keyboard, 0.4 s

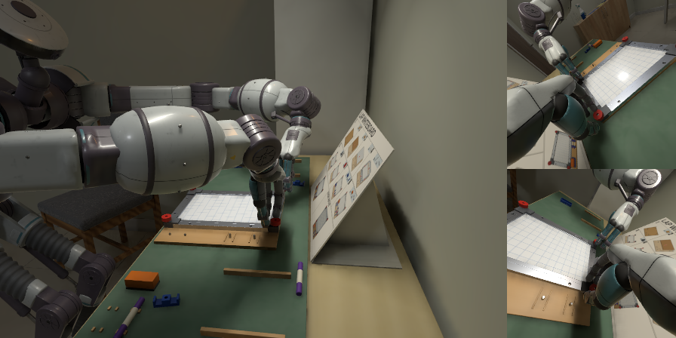R 20 394 747, 1 100 2, 37 -2 93, 24, tips 22 37 153, 33 79 154, 10 85 156. L 86 396 952, -1 100 -2, 35 2 94, 23, tips 21 -38 154, 34 -82 156, 9 -79 155. Base. Camera 1242, -1 34 94, 100 4 0

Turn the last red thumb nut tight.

R> d22 f1 s9 x5 middle -1 -3 -1 L> a23 w9 x1 thumb 0 2 0 index -1 1 -1
